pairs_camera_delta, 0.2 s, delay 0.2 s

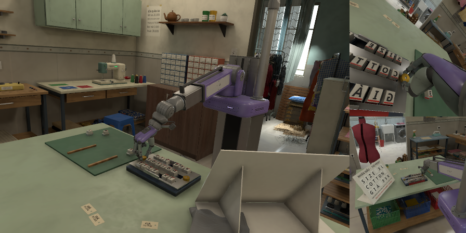R -138 177 1077, -7 96 27, -81 10 -57, 16, tips 13 33 121, 24 64 123, 7 63 121, -8 30 75, -17 31 66. Base. Camera 518, 8 -96 -27

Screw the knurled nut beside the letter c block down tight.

position x=-1 y=-1 z=-2 rotation rx=-2.1 ry=+28.5 rz=+8.9 grip=-15 thumb thumb_x=+5 thumb_y=+20 thumb_z=-8 index index_x=-2 index_y=-12 index_z=-3 middle middle_x=-1 middle_y=-7 middle_z=-2 ring ring_x=+0 ring_y=-2 ring_z=-6 little little_x=+1 little_y=-1 little_z=-7 | base forward=+0 left=+0 turn_left=+0.0
